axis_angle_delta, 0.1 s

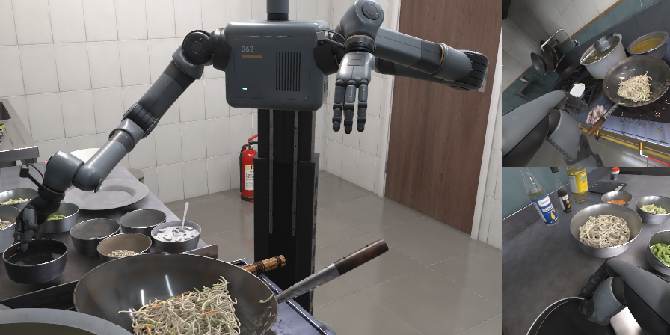R 596 -518 61, 67 10 -73, -36 -82 -45, 0, tips 15 34 123, 23 46 123, 6 51 126, -13 49 121. L 481 236 398, 0 0 -100, -100 0 0, 96, tips 17 13 122, 29 -106 123, 6 -107 125, -18 -107 121. Camera 1516 314 636, -91 -25 -32, -26 97 -1

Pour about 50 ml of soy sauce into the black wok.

right position: -0.1 0.1 0.3; rotation: 0.85 -0.53 0.01 0.7; thumb: 0.7 3.3 -1.6; index: -0.2 -1.8 -1.0; middle: 0.0 -1.4 -0.7; ring: 0.0 -0.5 -0.2
left position: -0.1 0.1 0.0; rotation: -0.52 -0.85 0.10 0.1
